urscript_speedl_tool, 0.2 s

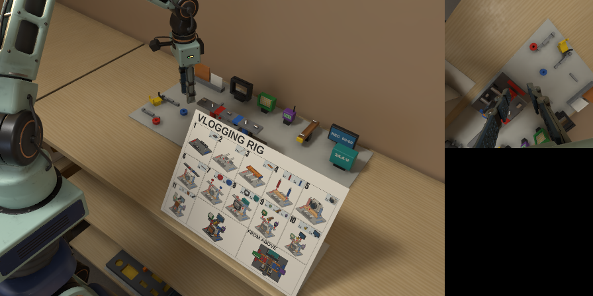R -67 736 1022, 5 100 4, -37 -2 93, 41. Base. Camera 912, 3 69 73, 100 -5 0

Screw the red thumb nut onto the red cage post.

speedl(in_tool([0.158, 0.164, 0.028, 0.03, 0.13, -1.71]), a=5)
rq_move(180)
set_base([0.000, 0.000, 0.00])
